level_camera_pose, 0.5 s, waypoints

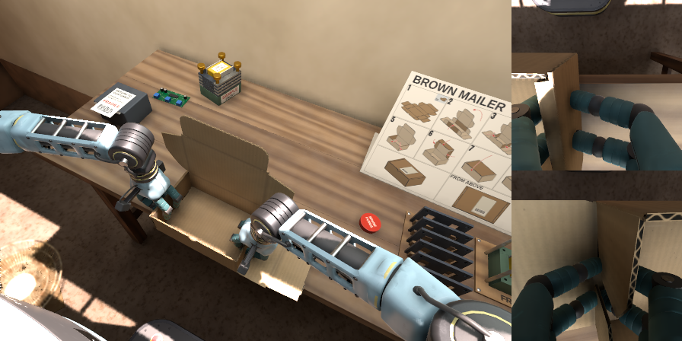R 25 658 259, -16 97 16, -88 -21 42, 0, tips 18 -1 126, 19 12 128, -19 8 126, -19 -5 124. L -209 638 354, 2 100 0, -89 2 46, 2, tips 20 -16 115, 19 -35 133, -19 -35 132, -19 -15 109. Base. Camera 1512, 4 81 59, 100 -5 0
R506664315484597516412479542000t500500500i500500500m500500500r500500500 L448660339502600500411502546002t500500500i500500500m500500500r500500500 B500500500

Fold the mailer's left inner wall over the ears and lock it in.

R506665315484598516412479542000t500509496i500483492m500484491r500513493 L448662338500600500411500545000t500487485i500523496m500512499r500491488
